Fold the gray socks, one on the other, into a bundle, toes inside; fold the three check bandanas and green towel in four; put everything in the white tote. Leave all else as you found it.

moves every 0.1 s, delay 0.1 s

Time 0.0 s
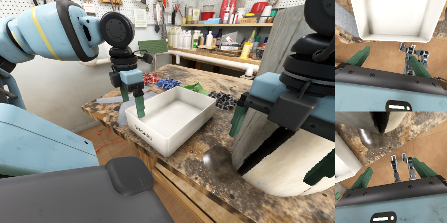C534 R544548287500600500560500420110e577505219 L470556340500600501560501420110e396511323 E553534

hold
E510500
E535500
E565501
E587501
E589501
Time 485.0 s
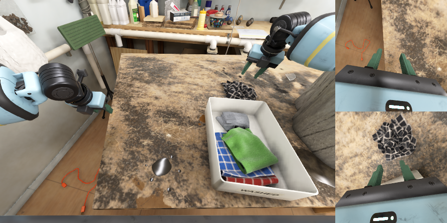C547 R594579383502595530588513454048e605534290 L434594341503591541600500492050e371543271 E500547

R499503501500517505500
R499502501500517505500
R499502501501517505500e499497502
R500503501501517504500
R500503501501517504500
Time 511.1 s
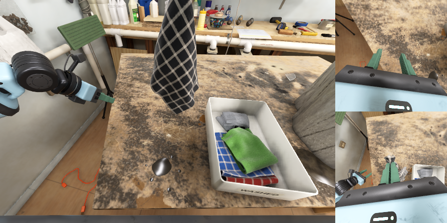C547 R506497343489577563598500518002e576489281 L441579346536578551582500442050e366543265 E500547

L511490505506515493500
L512490506506514492500
L513490506506514492500
L513491506506515492500e502504503
L513491507506515492500e503504505
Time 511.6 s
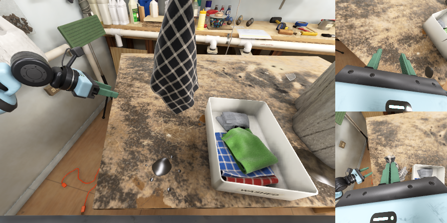C547 R506497343489577563598500518002e576489281 L448574349560566545563497422050e367546265 E500547

L514492507506514492500
L515493506506514492500
L516492507506515492500
L515494506506515492500
L512496505505512494500
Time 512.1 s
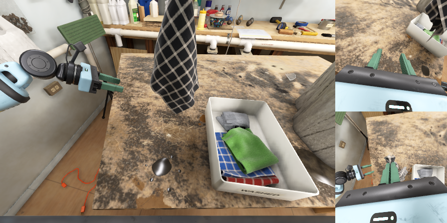C547 R506496343489577563598500518002e576489281 L456569352580551532538498408050e371551271 E500547

L509497504504508496500
L505498502502504497500
hold
L500500500500500500500
hold
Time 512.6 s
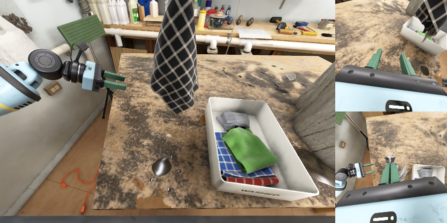C547 R506496343489577563598500518002e576489281 L458568353584547528531500405050e373554273 E500547

hold
R500502500500497500500 L501500499500502500500
R500504499500494500500 L501500499500503500500
R500506499501492501500 L501500499500505500500
R500506499501490501500 L501500499500506500500
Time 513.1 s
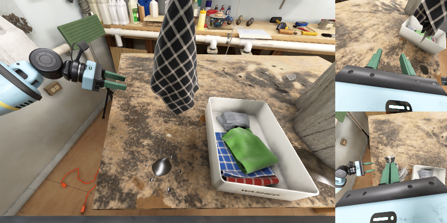C547 R506498342484576562597500525002e579491282 L459568353585547524527500404050e374554274 E500547

R499507499501489500500 L501499499500506500500
R499508499501488500500 L501499499500506500500
R499508498501489501500e514508502 L500499499500507500500
R500507499500489501500e513508502 L500500499500507500500
R499507498500489501500 L501500499500506500500
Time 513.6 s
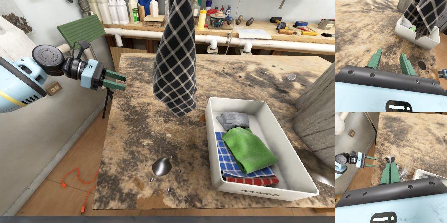C547 R506502342470575559590501544002e586496284 L459568353587547513515500401050e377555277 E500547

R499508498501489501500 L501500499500506500500
R499508498501489500500 L501499499500506500500
R500507499501489500500 L501499499500506500500
R499507498501488501500 L501499499500506500500
R500507498501489501500 L501499499500507500500
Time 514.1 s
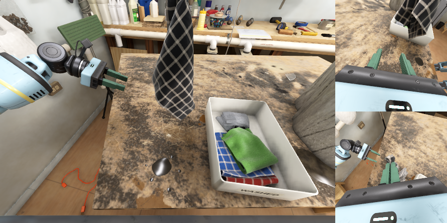C547 R505506341458574552578501562002e592502286 L460568352588547503504500400050e381556280 E500547

R500507498501489501500 L501499498500507501500
R500508498501489500500 L500500498500506501500
R499508498501489500500 L501500499500506500500
R499508498500489501500 L500500499500506500500
R500507498500489501500 L501500499500507500500
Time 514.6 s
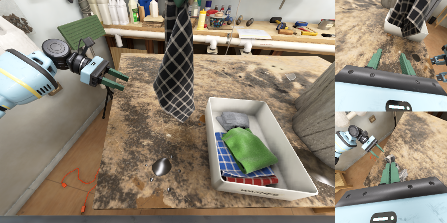C547 R505510340448573545566500576002e595507287 L460568351588547494493500400050e384555283 E500547

R501507498501489500500 L501499499500507500500e508495507
R500506498501491500500 L501499499500505500500
R499504498501494501500 L500500499500503500500
R499502499500497500500
hold
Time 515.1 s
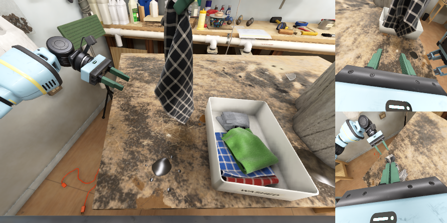C547 R505513339441572537553500585002e597513289 L460567351587547486483500401050e388554286 E500547

hold
L500500500
hold
hold
hold
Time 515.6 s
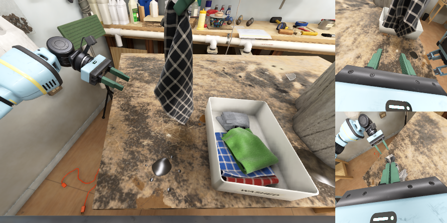C547 R505513339441572537553500585002e597513289 L460567351587547486484500401050e388554286 E500547

hold
hold
hold
hold
hold
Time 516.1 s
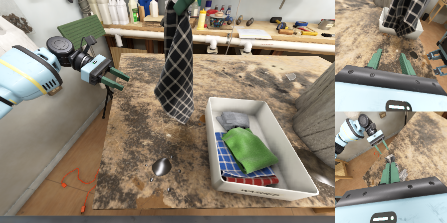C547 R505513339441572537553500585002e597513289 L460567351587547486484500401050e388554286 E500547

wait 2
L502497496500499499492
L506494492500497497500
L509491488499495494492
L511489486499494493500
L512489486499493493500
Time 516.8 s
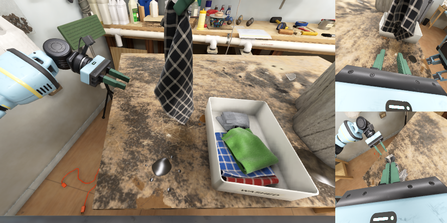C547 R505513339441572537553500585002e597513289 L464564346591541491490500401034e383556282 E500547

L514489487500493493500
L515490489500494493500
L515491490499494493500
L515492490499494494500
L517492490500495494500e494501493
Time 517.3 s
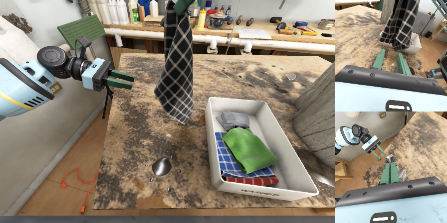C547 R505513339441572537553500585002e597513289 L472559340596529502502500400034e377559276 E500547

L518493491501495495500
L518494493501495495500
L515496494500496496500
L511497496500497497500
L506498498
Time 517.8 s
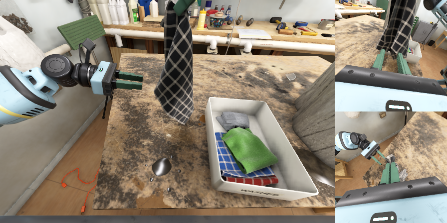C547 R505513339441572537553500585002e597513289 L480556336597522510510500401034e376560275 E500547

hold
hold
hold
L501498506500503499493
L501497513500506499500
R500500500 L502497518500509499500
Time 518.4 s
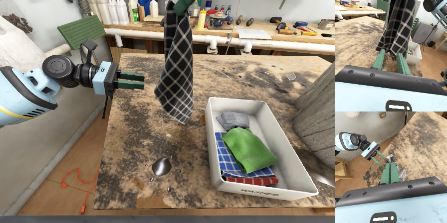C547 R505513339441572537553500585002e597513289 L481555338598520507508500400028e379561278 E500547

L504497520500510499500
L506497517500511498500
L506497514500511498500
L507498510500511498500
L508498507500511498500
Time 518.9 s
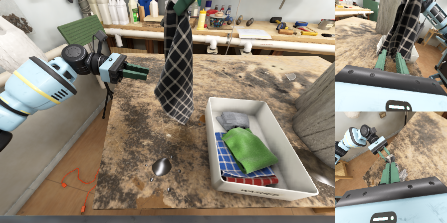C547 R505513339441572537553500585002e597513289 L483554347598518488488500401027e394562289 E500547

L509499504500511499500
L510499501500511499500
L512501497499510498500e527504511
L514502495499508498500e525508509
L514502495500506499500e519506506
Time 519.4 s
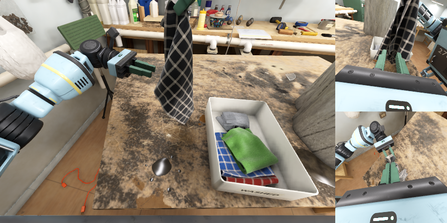C547 R505513339441572537553500585002e597513289 L488554347594514469468500405027e409563295 E500547

L511501496500505500500
L506501497
hold
R500500500
hold
